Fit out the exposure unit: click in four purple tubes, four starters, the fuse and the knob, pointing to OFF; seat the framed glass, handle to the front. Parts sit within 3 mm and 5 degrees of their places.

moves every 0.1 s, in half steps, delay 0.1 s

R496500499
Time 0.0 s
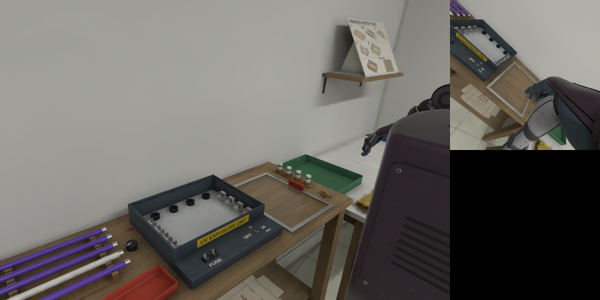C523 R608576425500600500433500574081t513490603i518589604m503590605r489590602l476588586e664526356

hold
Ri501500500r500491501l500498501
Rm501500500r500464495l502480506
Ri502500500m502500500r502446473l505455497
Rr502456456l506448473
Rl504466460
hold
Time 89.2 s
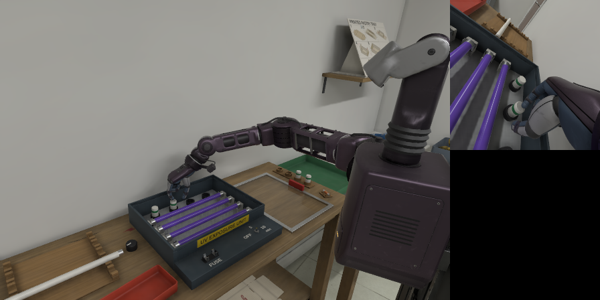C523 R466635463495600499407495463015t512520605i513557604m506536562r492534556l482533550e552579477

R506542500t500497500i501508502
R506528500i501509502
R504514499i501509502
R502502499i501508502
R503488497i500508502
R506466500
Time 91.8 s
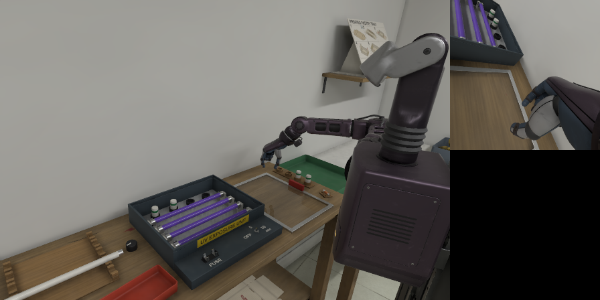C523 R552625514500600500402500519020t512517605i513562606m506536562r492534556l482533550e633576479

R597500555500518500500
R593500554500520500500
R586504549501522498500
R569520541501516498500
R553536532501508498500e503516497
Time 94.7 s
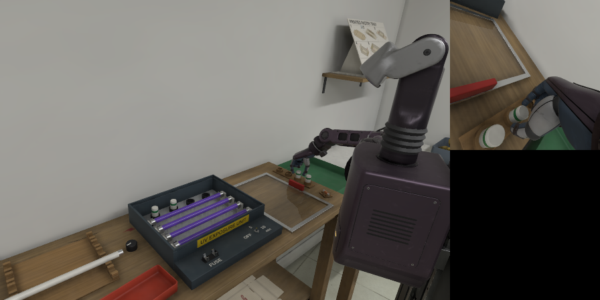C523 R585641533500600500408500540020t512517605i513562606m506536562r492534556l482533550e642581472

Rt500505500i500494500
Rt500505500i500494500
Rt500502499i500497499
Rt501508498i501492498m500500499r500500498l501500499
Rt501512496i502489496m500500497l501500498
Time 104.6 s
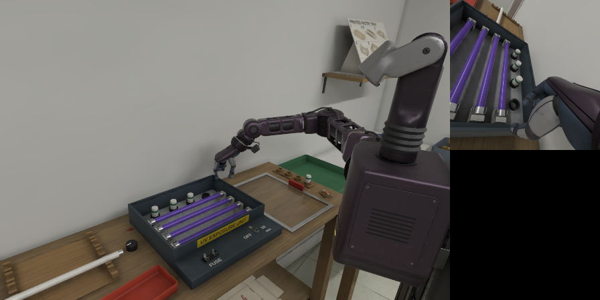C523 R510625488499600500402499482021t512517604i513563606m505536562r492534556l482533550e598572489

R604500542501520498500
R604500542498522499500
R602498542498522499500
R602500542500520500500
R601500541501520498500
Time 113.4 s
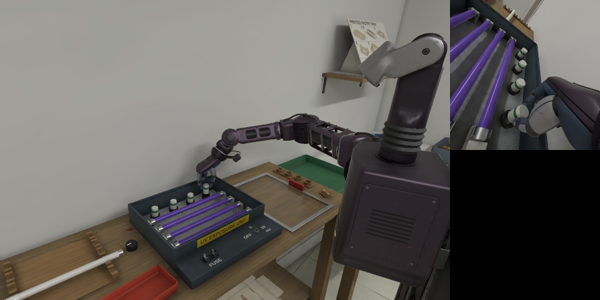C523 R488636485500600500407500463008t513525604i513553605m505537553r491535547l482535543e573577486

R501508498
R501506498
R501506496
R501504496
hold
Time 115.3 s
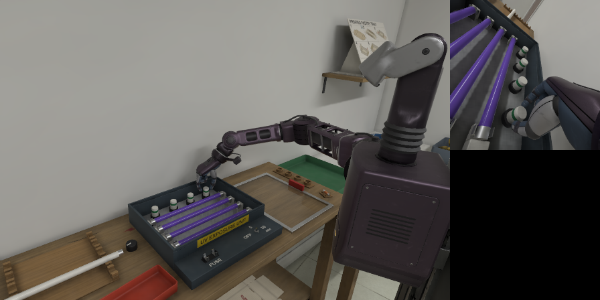C523 R488637485499600500407499463016t512520604i513559605m505537559r491535552l482533547e573578486

R512480501501500498500m500500502r500500502l500500501
R519488506
R521498506r500500502l500500501
R517502505m500500501
R512508501l501500501
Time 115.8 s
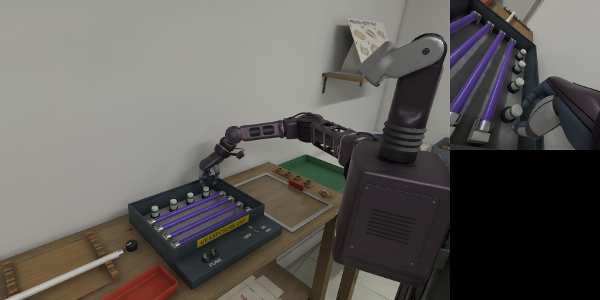C523 R491634487499600500407500463016t512520604i513559605m505537561r491534554l481534549e576576487

R504516499r500499501
R501524498
R501532498l500499500
R502538499499500496500
R504542501
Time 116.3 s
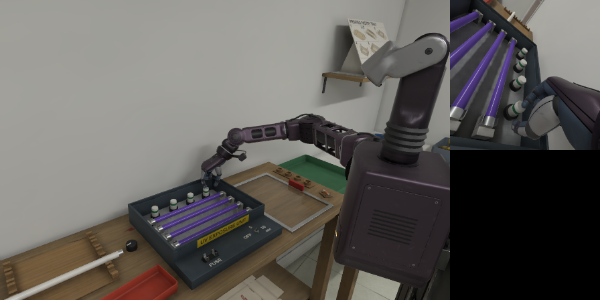C523 R492635487497600500407498463015t512520604i513558604m505536562r491534556l482534550e577578487

R504544501i500503502l501500501
Ri499504503
Ri499505503
Ri499506504
Ri500508503
R506536502t500495500i500514503e494498498
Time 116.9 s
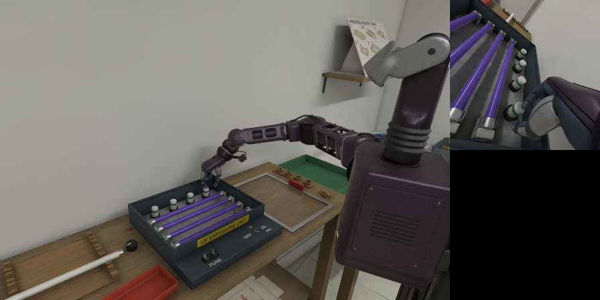C523 R492635487495600499407495463014t512520604i513555604m505536562r491534556l482533550e577579487

R506520502i500516502
R504508501i500516502
R501496498i500515501
R499480498i500515501
R497462497i500507500
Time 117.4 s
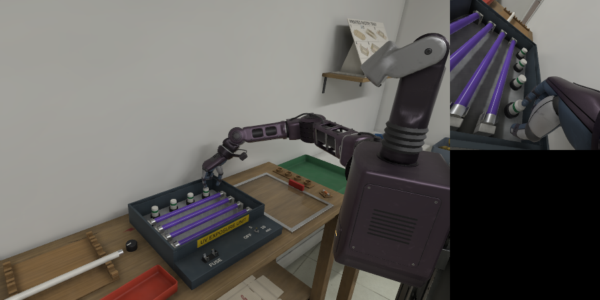C523 R493635487499600499407498463024t512515604i513567606m505537562r491534556l482533550e578577487

R501454496i500494499
R501458496i500490499
R501472496
R501486498
hold
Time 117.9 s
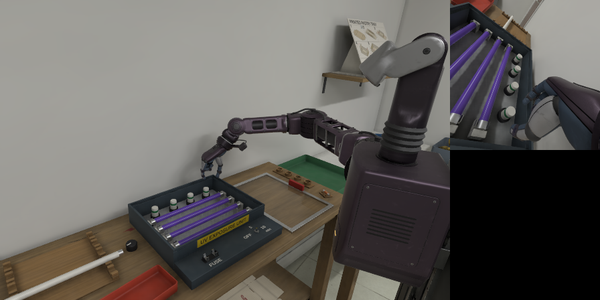C523 R493626487500600500407500463024t512515604i513565606m505537562r491534556l482533550e578573488

R501500498
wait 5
R501500498i499501500
Rt500494501i499507501
R501500496t500485501i499516500
Rt500479500i500521499
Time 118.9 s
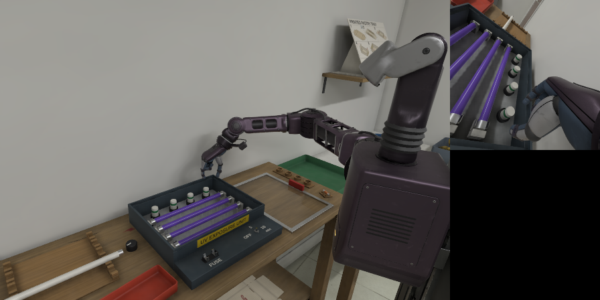C523 R493626487500600500407500463033t512509605i512572606m505537562r491534556l482533550e578573488

Rt501480498i501517497
Ri501510498
hold
hold
hold
B497502500
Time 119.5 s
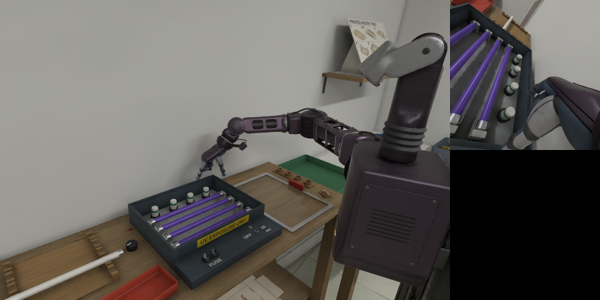C523 R493626487500600500407500463061t513490603i513589604m505537562r491534556l482533550e578573488

B487506500
B473512500
B461517500
B452521500
B448523500
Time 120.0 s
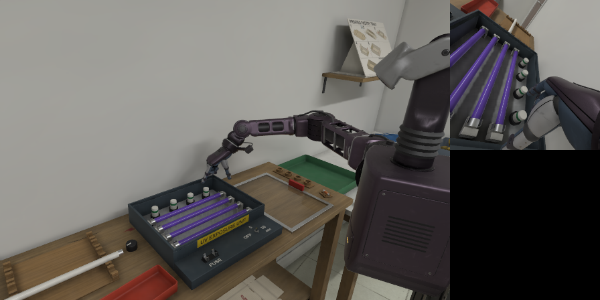C523 R500626479500600500407500463061t513489603i513589604m505537562r491534556l482533550e586573480

B448524500
B453522500
B460518500
B472512500
B486506500
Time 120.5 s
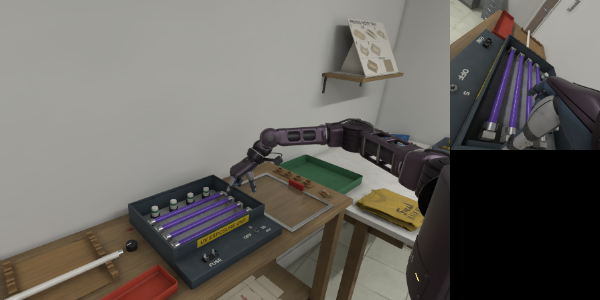C523 R521625456500600500407500463061t513489603i513589604m505537562r491534556l482533550e607573457

hold
hold
hold
hold
hold
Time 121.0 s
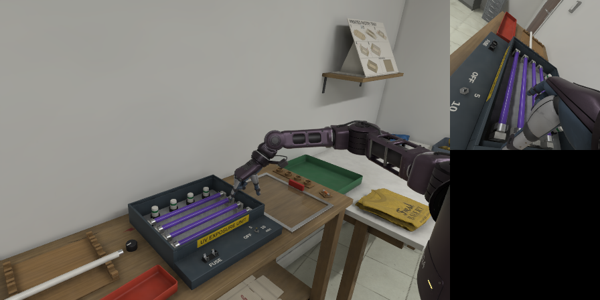C523 R522626456500600500407500463061t513489603i513589604m505537562r491534556l482533550e608573456

hold
hold
R524500511t500502501i500498501
R549498526500502500500t500509500i500490499
R574498540499504502500t500512497i500489497
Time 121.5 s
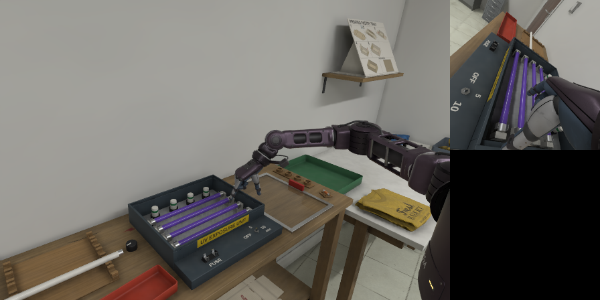C523 R525626457500600500407500463060t513490603i513588604m505537562r491534556l482533550e612573457

R588498548499506502500t500512494i500487491
R595498552500506500500i500489487
R597498553500504500500i500490490
R595498554500504500500i501490495
R597498555500506500500t498495490i501490499
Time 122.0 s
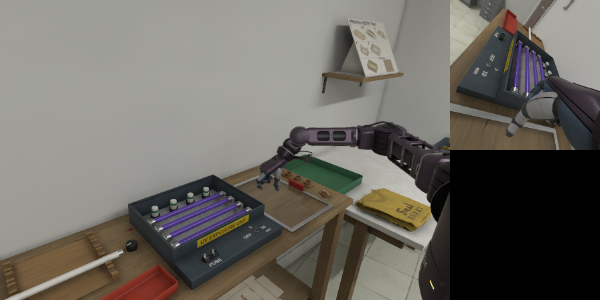C523 R546626469499600500406499467031t514509605i513568592m505537562r491534556l482533550e629574457

R597498555500506500500t499501487i501490500
R597498555499506502500t500509491i501495500
R595498554t501511494i501497500
R597500555500504500500t501511497i500499500
R597498555500506500500t501509499i499500500
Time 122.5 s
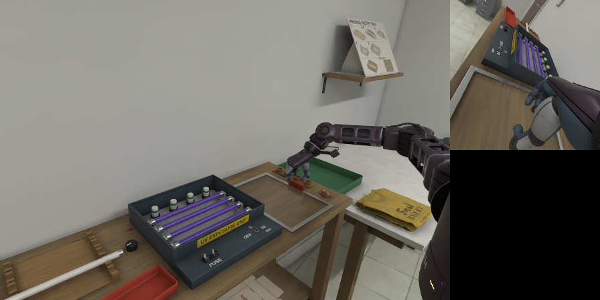C523 R571625484497600499404497472022t513513591i515557591m505537562r491534556l482533550e646573454

R595500554500506500500t500504499i501494498m500500499r500500499l500500499
R593504554500508500500t500499500i500499500m500500501r501500500l500500499
R587512552500508500500t500502500l500499500
R577528545t500504499i500497499m499500500l501500500
R561544534500502500500t501513496i502488495m500500497r500500498l500500498
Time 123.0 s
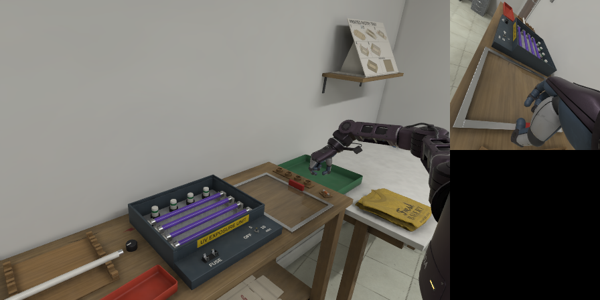C523 R598627500496600499403496478013t514521590i515555591m505536563r492534555l482532550e654573451

R541560522t500502500i500499500m500500499r499500500l500501500
R527568514t500498501i499505502m500500501l500500501
R514562508
R505546504t500497501
R501524498
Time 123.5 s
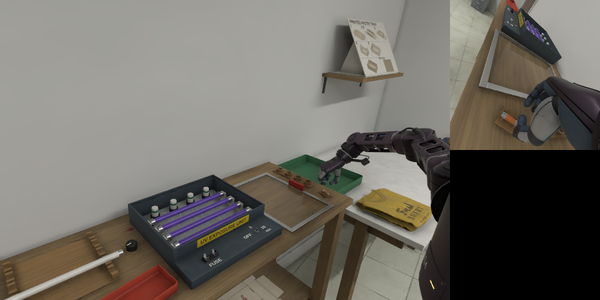C523 R607641505496600499402496478009t514524590i515554591m505536562r491533555l482533550e648576453

hold
hold
R499498498
hold
hold
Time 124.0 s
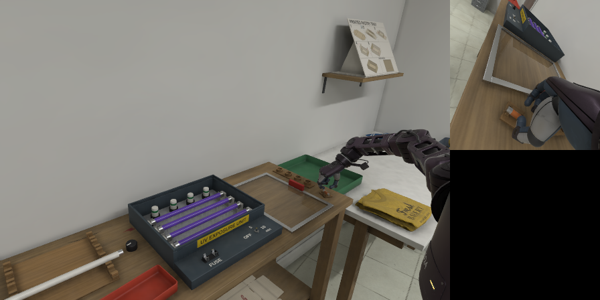C523 R607645505496600499402496478011t514523590i514556592m505536562r491533556l482533550e647577454

hold
hold
hold
R497496497
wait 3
R499512496
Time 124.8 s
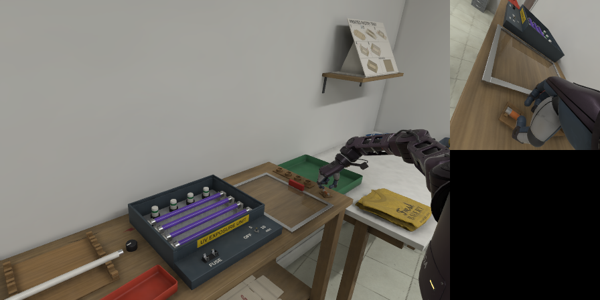C523 R607644505496600499402496478011t514523590i514556592m505536562r491533556l482533550e647577454

R499524496
R499528496
R499520498
R499510498
hold
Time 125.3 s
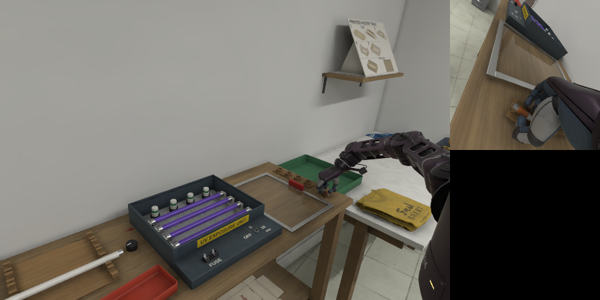C523 R607650505496600499402496478011t514523590i514556592m505536562r491533556l482533550e644579454

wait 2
Rt500505500i500495500
hold
Ri501495500
Ri501495500
Ri501495500
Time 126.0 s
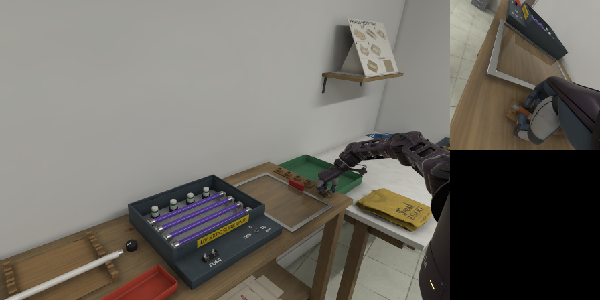C523 R607650505496600499402496478004t514527590i515551592m505536562r491533556l482533550e644579454

Rt500496500i500495500
Ri500495500
Rt501501499i500498498
Rt501505498i501497497m500500498r500500498l500500498
Rm500500497
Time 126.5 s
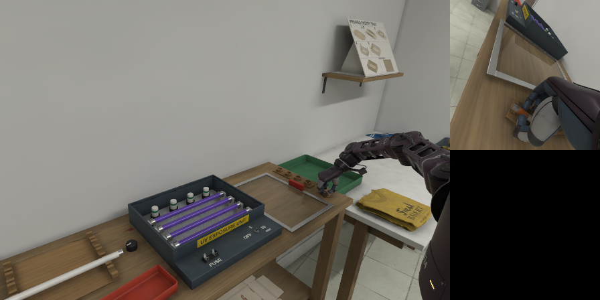C523 R607650505496600499402496478003t515526590i516545591m505536562r491533556l482533550e644579454

R499488496t500504499r500500497
R497468495i500497499m500500497l501500498
R487446486m500500497r500500498
R473430471t500504499r500500498l501500498
R453438453500508500500i501496498m500500497r500500498l500500498
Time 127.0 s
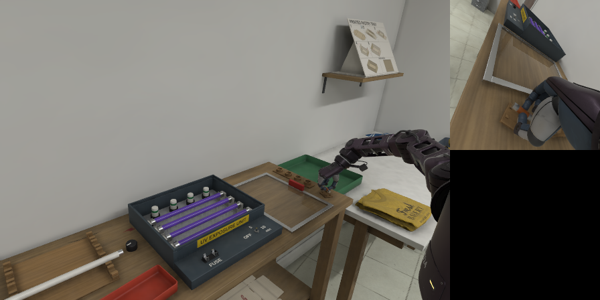C523 R606644504496600499402496478001t515528590i516546591m505536558r492533552l482533547e648576453

R435460438502524501500
R423484428501532502500r500501498l500501498
R417494420501530504500m500501498
R415498418499528504500
R415500419499526504500
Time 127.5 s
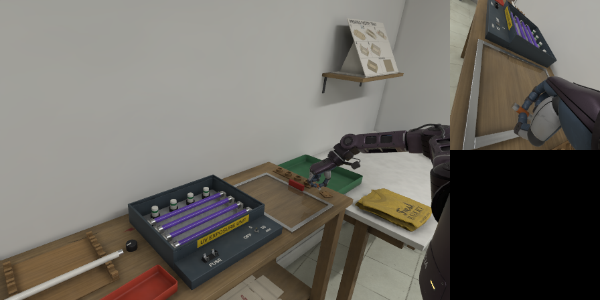C523 R589635489496600502400496497001t514528590i516546591m505537555r492534550l482534545e660570448

R415500419501526504500
R415500418501526504500r500501499l500501499
R415500418499526504500
R415500419499526504500
R416500424501526502500
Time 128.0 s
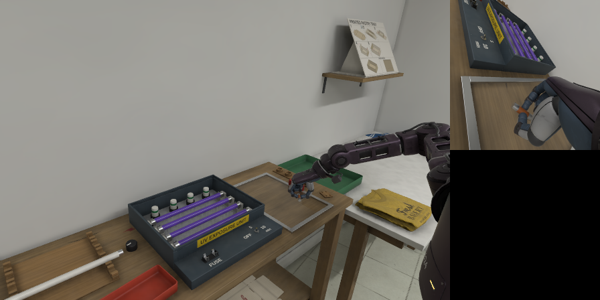C523 R565635466493600503403493522001t514528590i516546591m505537554r492535549l482535544e652572452

R416498424503526505500
R414498423503528505500
R414498421501528504500e396540516
R416498422501526504500e387534509
R416498422501526502500e376538498
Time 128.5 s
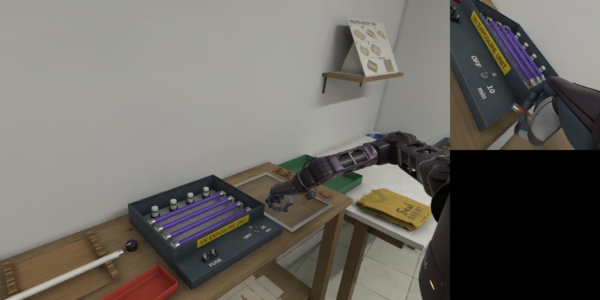C523 R543635446491599506411489544001t514528590i516546591m505537554r492535548l482535543e627582457

R422500424501524502500e380538489
R430500432501522502500e388534478
R438500439499520502500e392494477
R436502434499520502500e371434469
R429500430501522502500e357398453
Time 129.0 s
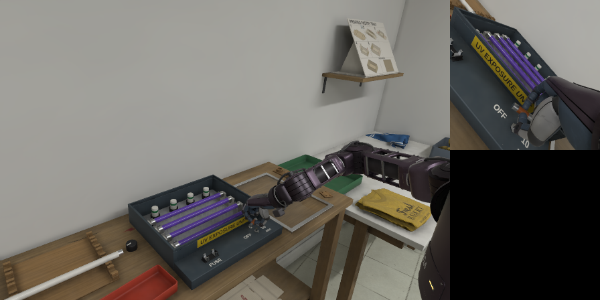C523 R524636428491599508422488561001t514528590i516546591m505537554r492535548l482535543e596583452

R421496427504524501500
R421496426502526501500e365424403
R423498426501524502500e383442394
R429498430501522502500e407462396
R444504442499518502500e436486417
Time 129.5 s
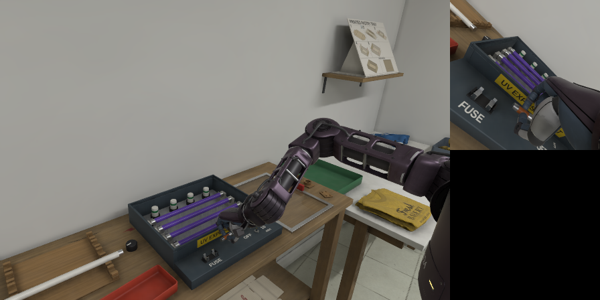C523 R506636412491599512435485575001t514528590i516546591m505537554r492535548l482535543e567566433

R465510461499512502500e457494438
R485512481e477498464
hold
R501500496
hold
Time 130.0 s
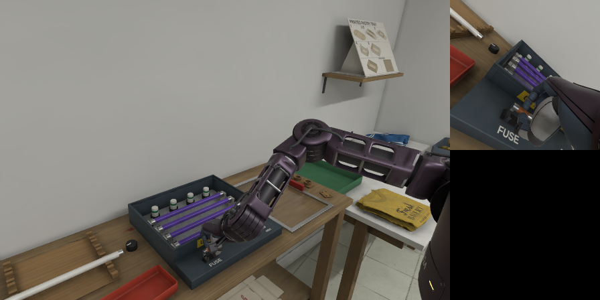C523 R497638403491599513443484580001t514528590i516546591m505537554r492535548l482535543e557564419

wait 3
R502500499
hold
hold
R502498499
R504502499
R506508500502498499500
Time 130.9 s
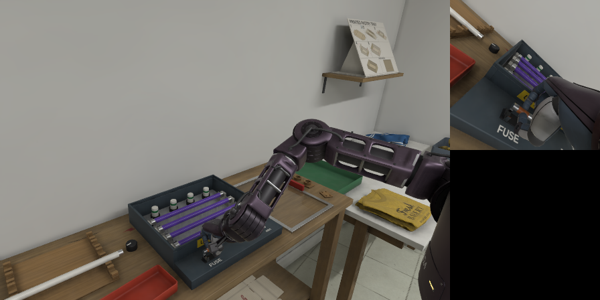C523 R497638403491599513442485580001t514528590i516546591m505537554r492535548l482535543e557564420

R506510500
R502510499
R501510498
R501510498
hold
